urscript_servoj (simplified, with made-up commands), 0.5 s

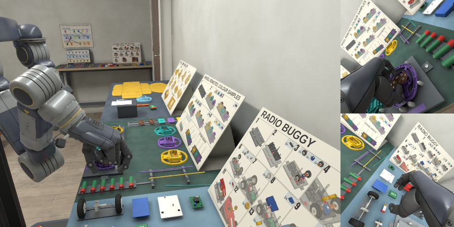R joints 28 35 20 110 17 -115 -36, 421 -412 164, 0 0 -100, 100 0 0, 44, tips 15 17 124, 23 76 126, 6 76 125, -10 40 66, -22 39 60. L joints -33 33 -50 82 -24 -101 69, 384 -134 23, 17 16 -97, -98 4 -17, 12, tips 18 -28 107, 18 -65 108, 6 -45 63, -11 -43 56, -22 -42 51. Torso joints 562. Base. Camera 492 -911 473, 15 93 -34, 99 -17 -2
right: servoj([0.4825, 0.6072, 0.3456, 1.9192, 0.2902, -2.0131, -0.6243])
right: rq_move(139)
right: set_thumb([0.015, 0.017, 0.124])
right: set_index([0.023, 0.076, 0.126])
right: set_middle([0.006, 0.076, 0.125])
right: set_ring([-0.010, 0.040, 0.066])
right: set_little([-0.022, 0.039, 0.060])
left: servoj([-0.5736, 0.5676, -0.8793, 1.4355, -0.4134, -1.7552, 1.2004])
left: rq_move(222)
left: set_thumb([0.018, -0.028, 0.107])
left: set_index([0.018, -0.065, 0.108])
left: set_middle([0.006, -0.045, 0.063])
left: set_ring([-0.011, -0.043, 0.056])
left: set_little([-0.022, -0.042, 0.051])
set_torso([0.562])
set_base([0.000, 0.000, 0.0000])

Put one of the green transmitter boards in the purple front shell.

right: set_thumb([0.015, 0.018, 0.124])
right: set_ring([-0.010, 0.040, 0.065])
right: set_little([-0.021, 0.039, 0.060])
left: servoj([-0.5765, 0.5693, -0.8781, 1.4312, -0.4119, -1.7536, 1.2028])
left: rq_move(205)
left: set_thumb([0.017, -0.023, 0.107])
left: set_index([0.017, -0.070, 0.108])
set_base([0.000, 0.000, -0.0002])
